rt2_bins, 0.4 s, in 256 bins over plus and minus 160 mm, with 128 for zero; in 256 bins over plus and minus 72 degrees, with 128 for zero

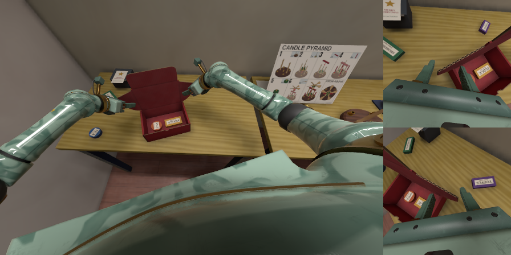R 581 -151 946, 55 42 -72, 61 -80 0, 61. L 591 157 937, 52 -44 -73, -63 -77 2, 59. Base. Camera 110 -20 1417, 47 -15 -87, -30 -95 0

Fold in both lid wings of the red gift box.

0 128 129 124 128 128 125 151 129 127 125 128 128 131 151 128 128 128
